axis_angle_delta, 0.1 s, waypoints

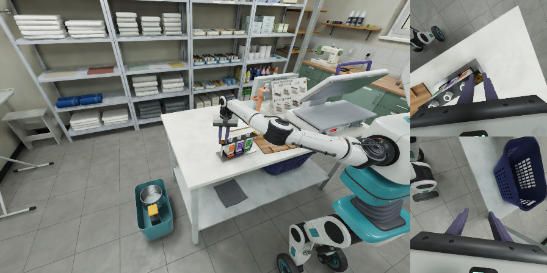R 258 -360 728, 36 7 -93, 86 -40 30, 60. L 472 608 985, 0 0 -100, 24 97 0, 23. Base. Camera -244 915 1610, 76 -21 -61, -25 -97 3

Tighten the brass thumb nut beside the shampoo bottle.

right position: 0.0 0.1 0.0
left position: 0.0 0.0 0.0; rotation: 0.00 0.00 -1.00 32.1; gripper: 2.1
base: 0.0 0.0 0.0
